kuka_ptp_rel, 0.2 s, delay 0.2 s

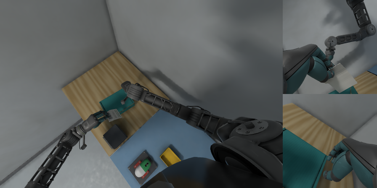R joints 10 17 -35 104 -2 -72 37, 509 -100 136, 0 0 -100, 100 2 0, 32, tips 15 24 124, 21 70 125, 4 71 125, -12 71 121. L joints 31 51 -72 88 -7 52 50, 413 87 184, 8 -82 -57, -7 57 -82, 0, tips 16 -41 123, 21 -51 125, 4 -52 125, -12 -47 121. Torso joints 516. Base. Camera 207 -30 855, 31 -19 -93, -53 -85 0

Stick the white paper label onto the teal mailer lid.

R: GRIP(32.0)
L: PTP_REL {A1 3.70, A2 -6.86, A3 -0.98, A4 -8.30, A5 -1.35, A6 2.48, A7 2.34}
